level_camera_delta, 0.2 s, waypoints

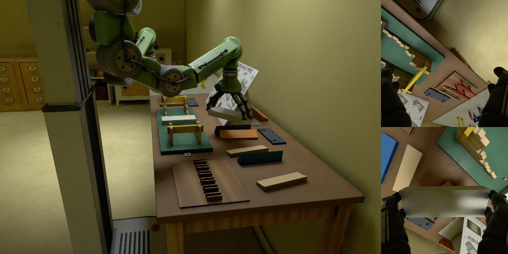R 155 358 1041, 1 100 0, -77 1 64, 126, tips 18 -86 139, 18 87 138, -18 87 139, -18 -87 138. L -195 331 1386, 5 98 17, -76 -7 65, 126, tips 18 96 132, 18 -96 133, -18 -96 132, -18 96 133. Base. Camera 1259, 0 37 93, 100 0 0

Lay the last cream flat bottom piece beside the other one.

R507504501500500501500t500508504i500491504m500487506r500512506 L508501501500500501500t500499501i500501500m500501500r500500500 B504500500
